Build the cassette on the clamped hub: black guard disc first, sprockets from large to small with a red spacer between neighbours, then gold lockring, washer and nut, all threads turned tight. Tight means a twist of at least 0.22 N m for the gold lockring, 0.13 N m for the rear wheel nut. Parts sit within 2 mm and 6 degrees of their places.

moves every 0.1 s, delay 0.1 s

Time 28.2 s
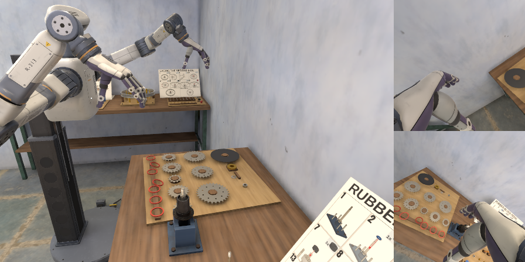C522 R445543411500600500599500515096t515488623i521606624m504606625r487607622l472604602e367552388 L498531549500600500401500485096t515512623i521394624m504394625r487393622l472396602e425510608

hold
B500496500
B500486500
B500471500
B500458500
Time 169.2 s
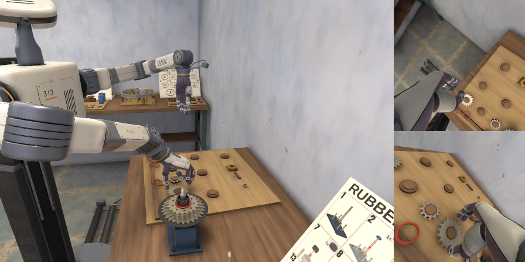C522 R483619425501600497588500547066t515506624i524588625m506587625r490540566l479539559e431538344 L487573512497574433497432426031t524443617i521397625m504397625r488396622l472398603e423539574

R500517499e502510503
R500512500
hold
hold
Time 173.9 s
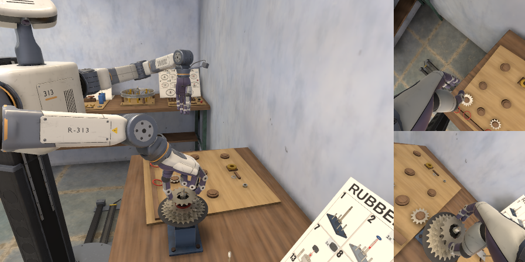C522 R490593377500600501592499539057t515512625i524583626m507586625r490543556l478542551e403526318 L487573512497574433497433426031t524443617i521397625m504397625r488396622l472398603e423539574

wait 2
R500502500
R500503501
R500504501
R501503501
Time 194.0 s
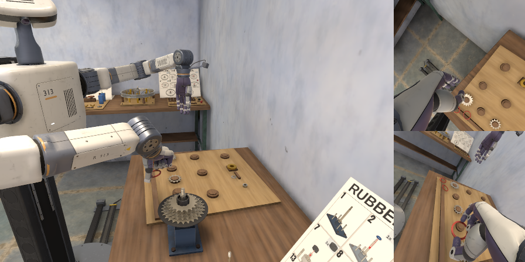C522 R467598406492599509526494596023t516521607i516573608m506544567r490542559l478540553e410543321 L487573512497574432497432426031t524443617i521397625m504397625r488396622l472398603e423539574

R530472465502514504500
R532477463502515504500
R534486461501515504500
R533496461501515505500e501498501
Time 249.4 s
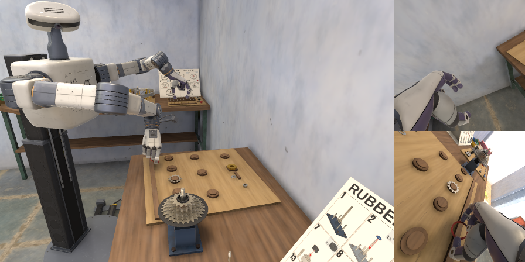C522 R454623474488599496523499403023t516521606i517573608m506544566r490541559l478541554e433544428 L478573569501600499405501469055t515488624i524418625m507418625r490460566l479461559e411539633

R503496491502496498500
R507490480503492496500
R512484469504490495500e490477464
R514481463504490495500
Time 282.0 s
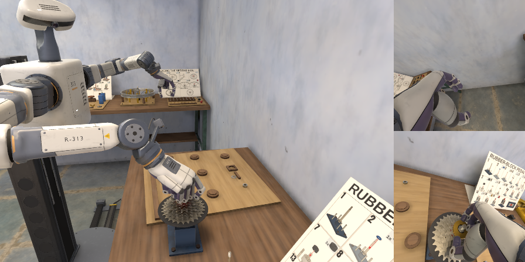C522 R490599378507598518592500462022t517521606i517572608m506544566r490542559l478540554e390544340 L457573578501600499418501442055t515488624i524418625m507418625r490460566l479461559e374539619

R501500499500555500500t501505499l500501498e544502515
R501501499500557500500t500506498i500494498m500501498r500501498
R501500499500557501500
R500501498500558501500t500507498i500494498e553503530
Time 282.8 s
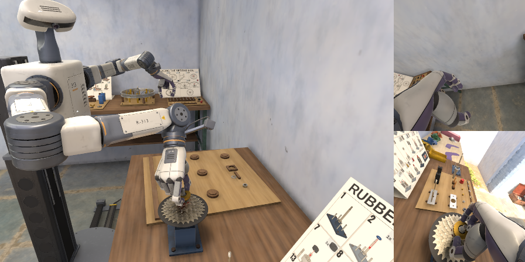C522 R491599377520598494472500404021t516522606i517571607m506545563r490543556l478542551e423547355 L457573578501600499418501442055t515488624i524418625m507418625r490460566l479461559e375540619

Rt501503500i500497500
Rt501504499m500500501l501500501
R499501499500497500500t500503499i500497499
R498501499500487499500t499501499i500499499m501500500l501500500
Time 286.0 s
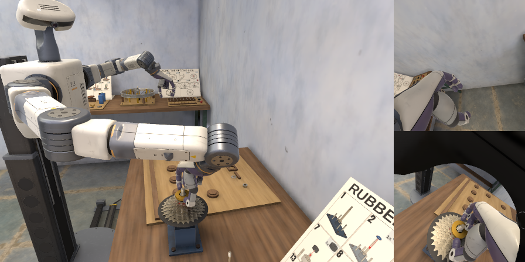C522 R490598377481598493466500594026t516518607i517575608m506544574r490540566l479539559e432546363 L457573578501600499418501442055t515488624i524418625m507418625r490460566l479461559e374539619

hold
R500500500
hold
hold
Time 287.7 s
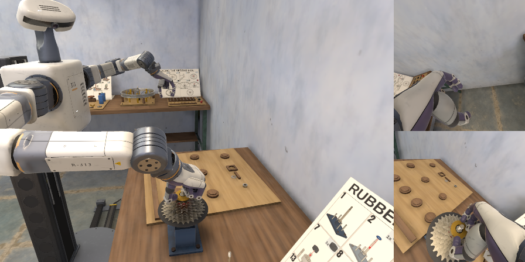C522 R490598377490598518588501547021t517522606i517571608m506544568r490540561l479540555e395544341 L457573578501600499418501442055t515488624i524418625m507418625r490460566l479461559e375539619

R498500500500540500500m500500497r500501497l500500498
R498501501500539500500
R499501501500540500500m500501498l500501498
R499501501500542500500m500501498r499501498
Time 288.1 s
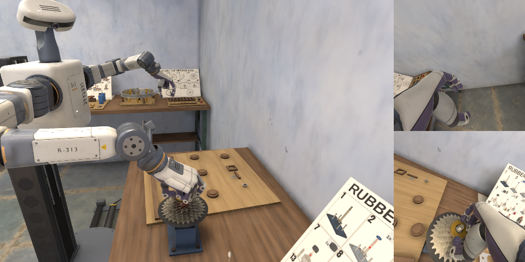C522 R490598377501598521600501494021t516522607i517571608m506544565r491541558l479540553e388544340 L457573578501600499418501442055t515488624i524418625m507418625r490460566l479461559e375539619

R499501501499545499500e516499503
R499501501499549500500
R500501502499554500500
R500501502500557500500e551503519
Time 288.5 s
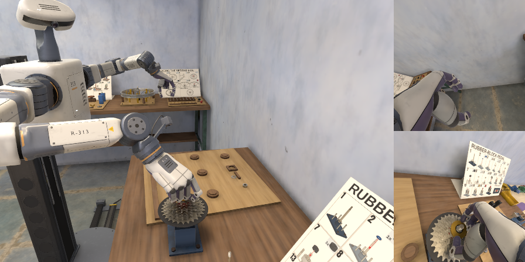C522 R490598377513598517578500437021t517522607i517571608m506545563r490542556l478541552e393543341 L457573578501600499418501442055t515488624i524418625m507418625r490460566l479461559e374539619

R500501502499559500500
R501501502499559501500
R501501502499560501500e555505534
R501501502499549501500
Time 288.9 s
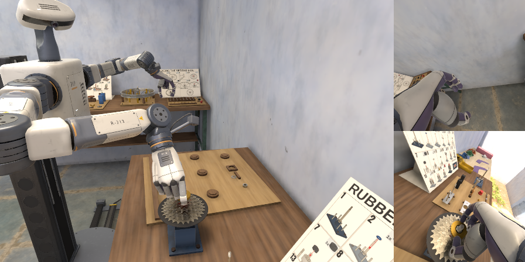C522 R490598377522598503511501401021t516522607i517570608m506545563r490542556l478541552e413545349 L457573578501600499418501442055t515488624i524418625m507418625r490460566l479461559e374539619

R501500501499528501500
hold
hold
hold
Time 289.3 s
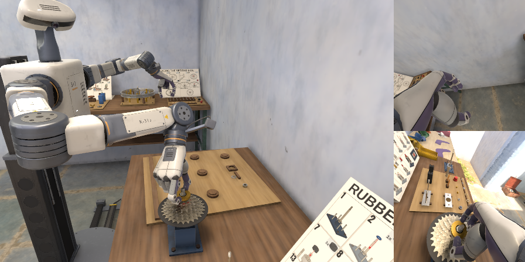C522 R490598377520598493467500406021t516522607i517571608m506545563r490542556l478541552e423546356 L457573578501600499418501442055t515488624i524418625m507418625r490460566l479461559e375539619

R501501499500489501500i501494498r500501500
R501501499500475501500t500502499i500498499
R501500499500459500500t500499500i500501500r500499500
R501500498500449500500t499496500i500503500r500499500
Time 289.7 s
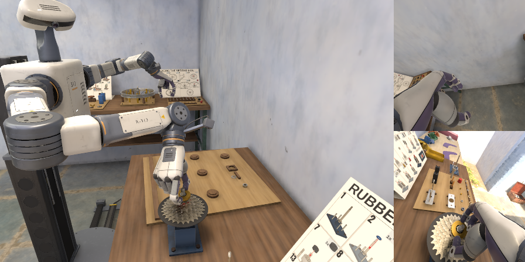C522 R490598377520598496481500402021t517522607i517570608m506545563r490542556l478541552e420546354 L457573578501600499418501442055t515488624i524418625m507418625r490460566l479461559e374539619

R500501498500443500500t498495500i500504500
R500501499500441500500
R500500499500442499500
R501499499500444499500t501500500i500502500m500499504r500499502l500499502
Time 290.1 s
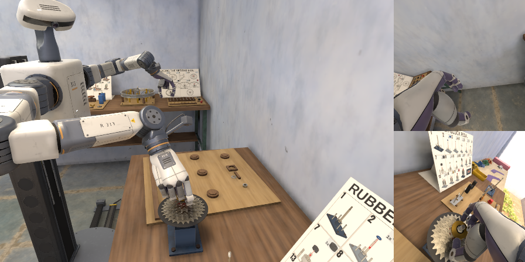C522 R490598377517598511552501415027t515518607i517574608m506545563r490541556l478541552e402545344 L457573578501600499418501442055t515488624i524418625m507418625r490460566l479461559e374539619

R501499499501449499500t501501500i500501500m500498507r500499506l500499504
R501499499501454499500m500498508l500499503
R501499499501457499500m500500506l501498503
R502499500501459500500m500501505r500500502l501498503
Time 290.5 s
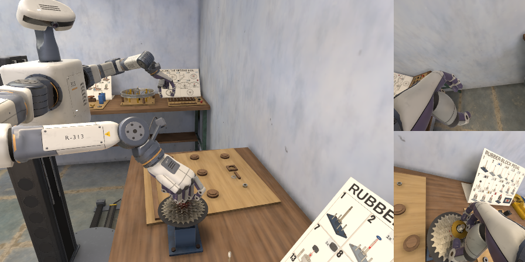C522 R490598377506598519595501469026t516518606i517576608m506543569r490540561l478540555e388543340 L457573578501600499418501442055t515488624i524418625m507418625r490460566l479461559e374539619

R502499499501461500500r500500502
R502500500501460500500r500500502
R502500500500458499500r500500502l500500501e521500506 Le500500499
R501500501500456499500r500500502l500500501
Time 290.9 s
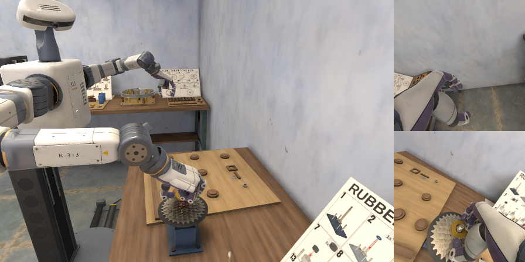C522 R490598377494598520597501524027t516518606i517576608m506544574r490540564l479538558e390544340 L457573578501600499418501442055t515488624i524418625m507418625r490460566l479461559e374539619

R501499501500452499500
R501501502500446500500l500501501e547504519
R501500502500443500500
R501499502500441500500
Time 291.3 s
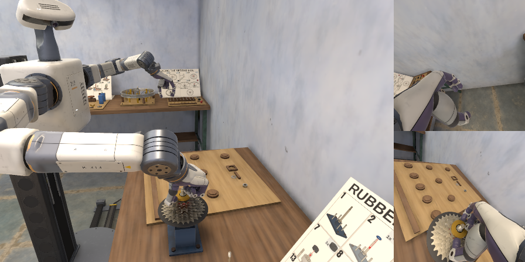C522 R490598377484598512563500578027t516518606i517576608m506544574r490540566l479538559e404545345 L457573578501600499418501442055t515488624i524418625m507418625r490460566l479461559e375539619

R500500502500440501500
R500500502499441501500
R500500502499453501500e539496536
R500499501499475501500
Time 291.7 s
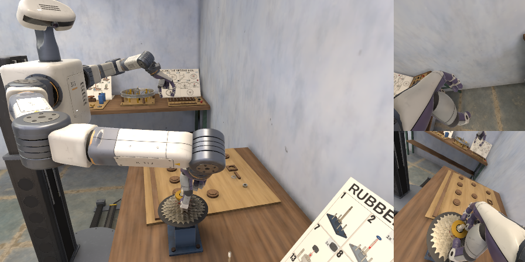C522 R490598377480598498487500599027t516518606i517576608m506544574r490540566l478539559e427547358 L457573578501600500418501442055t515488624i524418625m507418625r490460566l479461559e375539619

R499499499
hold
hold
hold
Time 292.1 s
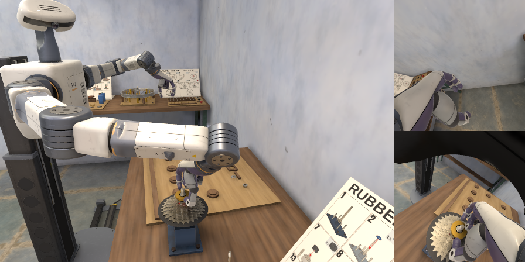C522 R490598377481598493465500594027t516518606i517576608m506544574r490540566l478539559e432545363 L457573578501600499418501442055t515488624i524418625m507418625r490460566l479461559e375540619

hold
R500500500500502500500t501505500i500495500
R500500499500505500500
R500500499500512500500i500495500
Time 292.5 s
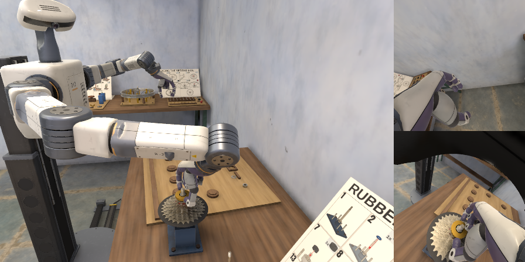C522 R490598378480598493466500594026t516519606i517575608m506544574r490540566l478539559e432545363 L457573578501600499418501442055t515488624i524418625m507418625r490460566l479461559e375540619

R500501499500522500500t500499500i500499499
R500501499500537500500t500501499i500497498m500500499r500500499l501500499
R499501498500550500500t501502499i501497498m500500497r500500497l501500498
R499500498500557499500t501504499i501496499l501500497
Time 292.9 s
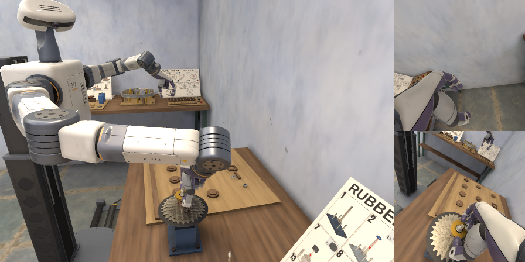C522 R490598378479598498495501600022t516521606i517572607m506544574r490540566l479539559e425546357 L457573578501600499418501442055t515488624i524418625m507418625r490460566l479461559e375540619

R499499498500559499500t501504499i501495499m500500497r500500497e441493464
R499499498501557499500t501505499i501494499m500500497r500500497l500500498
R499500499501555499500i501493498m500500497r500500497l500500498
R499500499501551499500t500506499m500500497r500500497l500501498
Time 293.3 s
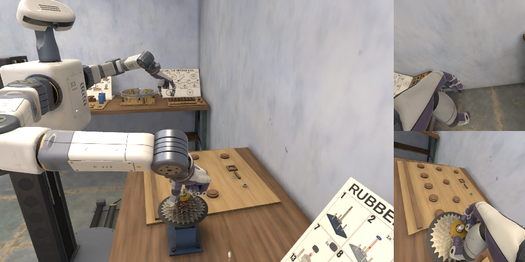C522 R490598377484598513566501575021t517522606i517571607m506544570r490540562l479539556e404544344 L457573578501600499418501442055t515488624i524418625m507418625r490460566l479461559e375540619

R499500499500545499500m500500497r500500497l501501498
R499501500500542499500m500500497l501501498
R499501500500540499500m500500497r500501498l500501498
R499501501501540500500
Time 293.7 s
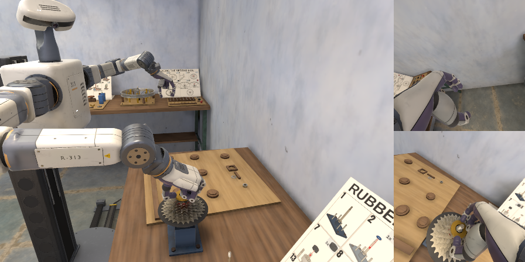C522 R490598377497598520599500513020t516522606i517571608m506544566r490540559l479540553e388543340 L457573578501600499418501442055t515488624i524418625m507418625r490460566l479461559e375540619

R499501501501540500500m500501498r500501498l500501499
R500501501500542500500
R500501501500545500500
R500501501500549500500t501505499m500500499r499501499l500501499
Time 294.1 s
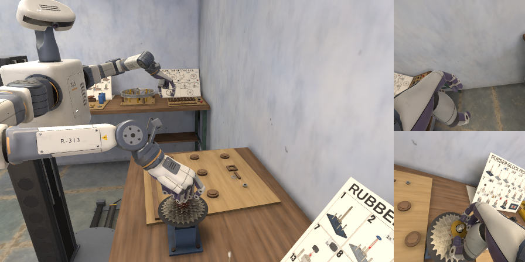C522 R490598377507598520594500466021t516522606i517571608m506545564r491541557l479541552e388543340 L457573578501600499418501442055t515488624i524418625m507418625r490460566l479461559e375540619

R500501501500554500500e541501512
R500501501499558500500
R501501501499559501500r500502499
R501502501500560501500e557502530
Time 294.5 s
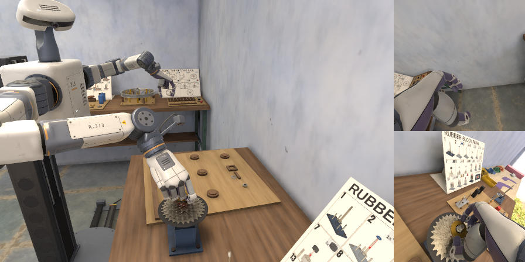C522 R490598377519598511549500413021t516522607i517571607m506545563r490542556l478542551e402544344 L457573578501600499418501442055t515488624i524418625m507418625r490460566l479461559e375540619

R501502501500560501500
R501501501499549502500
R501501501499528502500
hold
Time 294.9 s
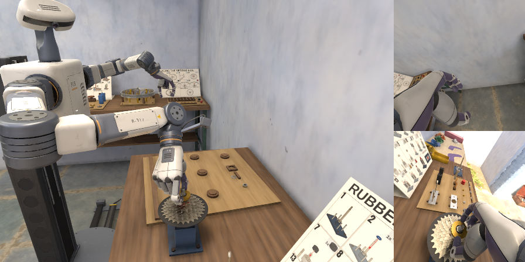C522 R490598377521598495475500403021t516522607i517571607m506545563r490543555l478542551e421545354 L457573578501600499418501442055t515488624i524418625m507418625r490460566l479461559e375540619

R500501499500502501500
hold
R501501499500499501500t502505499i500494498
R501501499501490501500t500502499i500498499
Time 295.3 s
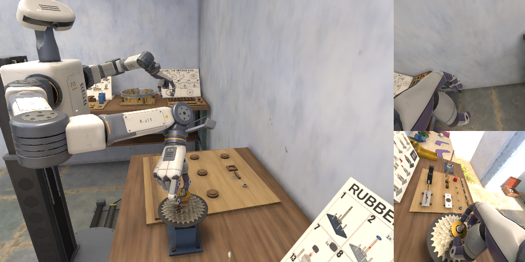C522 R490598377521598492466500406021t516522607i517571607m506545563r490543555l478542551e423546356 L457573578501600499418501442055t515488624i524418625m507418625r490460566l479461559e375540619

R501501499501477501500t500499500i500501500
R501502498500461501500t499497500i500503500
R500502498500450501500t498496500i500504500
R499501499500443501500i500503500
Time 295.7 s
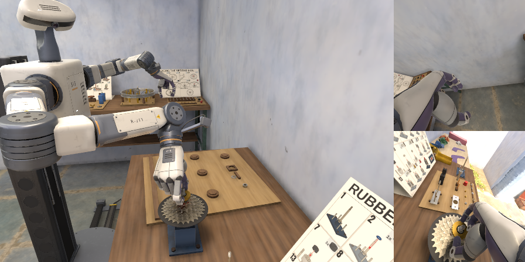C522 R490598377522598499494500400022t516521606i517572607m506545563r490543555l478542551e417545352 L457573578501600499418501442055t515488624i524418625m507418625r490460566l479461559e375540619

R499500499500441500500
R499500499500441500500i500501500m500500501
R500500499500443500500t501500500m500499505r500499502l500500503
R501499499500447500500m500498507r500498506l501498505
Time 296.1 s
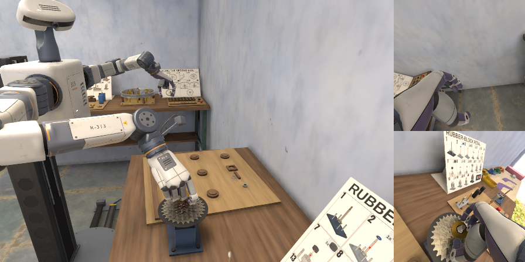C522 R490598377515598513566500425027t514518607i517575607m506545563r490543555l478542551e397544342 L457573578501600499418501442055t515488624i524418625m507418625r490460566l479461559e375540619

R501499499501453499500i499500500m500498508r500496506l501497506
R501499499501457499500t501500500m500500506r500498506l500498503
R502500500501459500500m500501504r500500504l500500502
R502499499501460500500m500501503r500501504l500500502
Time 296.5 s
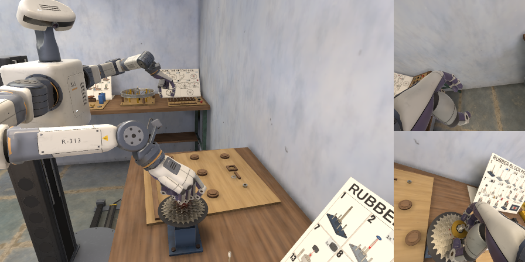C522 R490598377503598520598501482026t515518607i516575607m506543571r490540562l479540556e388543340 L457573578501600499418501442055t515488624i524418625m507418625r490460566l479461559e375540619

R502500500501460500500r500500502
R502500500501458499500r500500502e521500505
R502499501501456499500l500500501
R501499501500453499500r500500501
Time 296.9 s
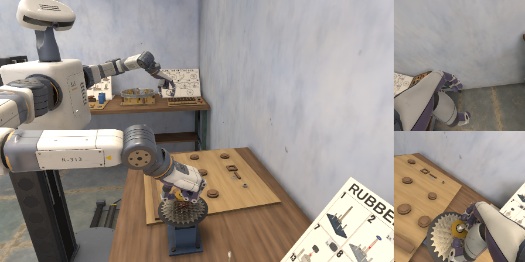C522 R490599377491598519593501537026t516518607i516575607m506544574r490540565l478540558e393544341 L457573578501600499418501442055t515488624i524418625m507418625r490460566l479461559e375539619

R500501502500447500500e547503518
R501500502500443500500l501499501
R502498502500441500500
R500500502500441500500
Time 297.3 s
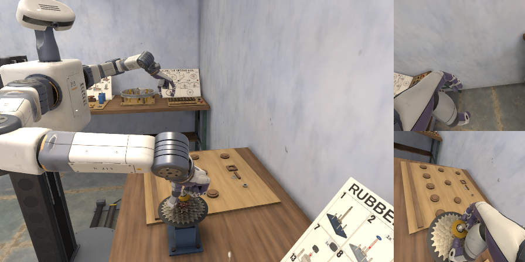C522 R490598377482598510548500588027t516518607i516575607m506544574r490540566l478539559e409545347 L457573578501600500418501442055t515488624i524418625m507418625r490460566l479461559e375540619

R500501502499441500500
R499500501499451501500e541497537
R500499501499473501500 Le499498500
hold
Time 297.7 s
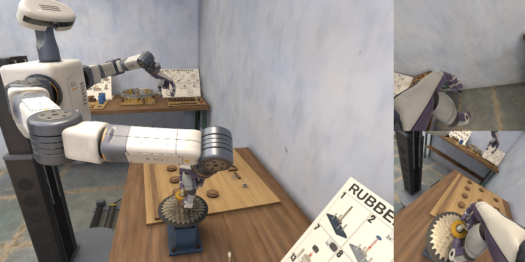C522 R490598378481598495473499596027t516518607i516575607m506544574r490540566l479539560e430546361 L457573578501600500418501442055t515488624i524418625m507418625r490460566l479461559e375540619

hold
hold
hold
hold
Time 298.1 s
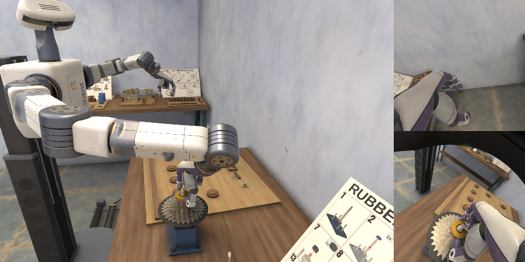C522 R490598377481598493466500594027t516518607i516575607m506544574r490540566l479539560e432545363 L457573578501600499418501442055t515488624i524418625m507418625r490460566l479461559e374539619

R500500501500501500500t501505500i501495501
R499500500500504500500
R499500499500513500500i501495500
R500500499500522500500t500498500i500499499
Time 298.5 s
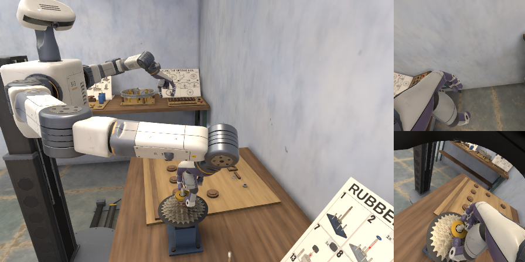C522 R490598378480598493468500595022t516521607i517572608m506544574r490540566l479539560e431545363 L457573578501600499418501442055t515488624i524418625m507418625r490460566l479461559e374539619

R500501498500537500500t500501499i500497498m500500499r500500499l500500499
R500501498500550500500t501503499i501495498m500500497r500500497l500500497
R499500497500557500500t501506498i500494498l501500497
R498499498501558499500t502505499m500500497r500500497
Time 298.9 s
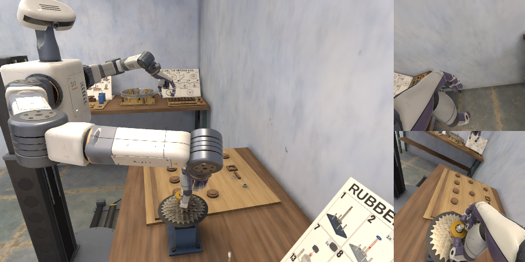C522 R490598377479598502513501599022t515521606i517571607m506544573r490540565l479539559e420545354 L457573578501600499418501442055t515488624i524418625m507418625r490460566l479461559e374539619

R498500499501557499500t502506499i501493499m500500497r500500497l501501497
R499500499501555499500i501493498m500500497
R499500500500550499500m500500497r500500497
R498501500500545500500m500500497r500500497l500500498
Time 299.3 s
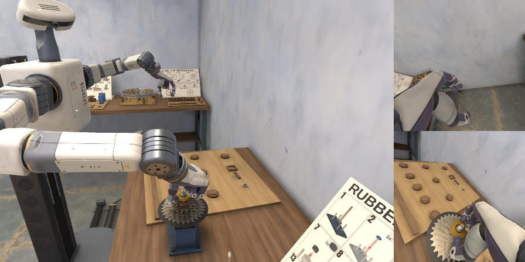C522 R490598377487598516579501561021t516521606i517571608m506544569r490540562l480540555e399544343 L457573578501600499418501442055t515488624i524418625m507418625r490460566l479461559e374539619

R499501501500542500500
R499501501500540500500m500500497r500501497l500500498
R499501501500540499500
R499501502500540499500m500500497l500501499
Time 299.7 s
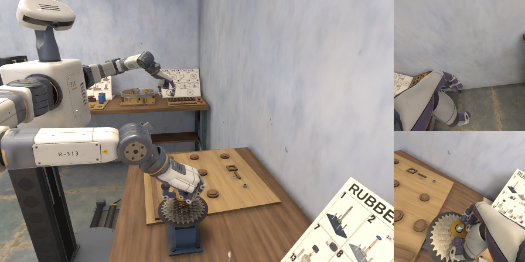C522 R490598377498598520600501507021t516521607i517571608m506544566r491540559l479540553e389543340 L457573578501600499418501442055t515488624i524418625m507418625r490460566l479461559e374539619

R499501502500542500500m500501498r499501499l500501499
R500501502500545500500
R500501502499549500500e529501507
R501501502499553500500r500501499l500501499
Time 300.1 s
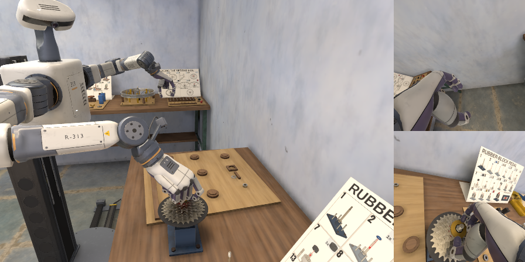C522 R490598377509598519587501451021t515522607i517571608m506545563r490541557l479541552e390543340 L457573578501600499418501442055t515488624i524418625m507418625r490460566l479461559e375539619

R501501502499557500500e551500519 Le500499499
R501501502499559500500
R502501501499559500500
R502501501499559501500e552505532
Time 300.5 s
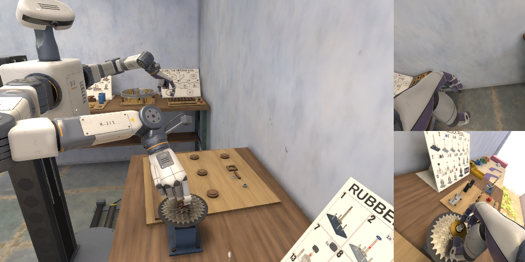C522 R489598377520598507530501405021t515521607i517571608m506545563r490542556l478542551e408544346 L457573578501600499418501442055t515488624i524418625m507418625r490460566l479461559e374539619

R502501501499549501500
R502501500499529501500
hold
hold
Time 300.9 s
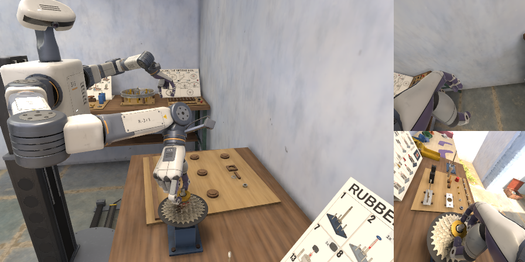C522 R490598377520598493468500405021t515522606i517571608m506545563r490542556l478542551e423546356 L457573578501600499418501442055t515488624i524418625m507418625r490460566l479461559e374539619

hold
R501501499500488501500t503505499i501495499
R501501498500475501500t501502500i500498500
R501501498500459500500t499499500i500501500
